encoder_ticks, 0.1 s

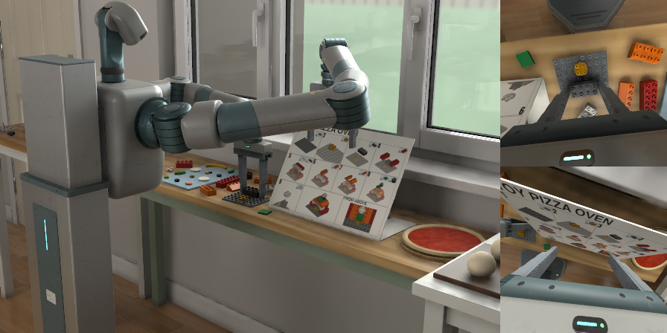R joints 107 60 -86 106 -76 105 -139, 543 -374 241, 0 0 -100, 13 -99 0, 128. L joints 89 8 -95 99 87 -84 -87, 531 -72 28, 0 0 -100, -3 100 0, 73. Torso joints 559. Base. Camera -1018 -1534 692, 70 67 -26, 69 -72 0
3261,2731,1074,3260,1178,3246,470,128,3055,2138,964,3170,3043,1087,1053,73,559,0,0,2048

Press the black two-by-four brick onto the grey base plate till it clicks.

3262,2731,1074,3261,1179,3247,471,128,3063,2139,970,3174,3050,1081,1055,78,559,0,0,2048
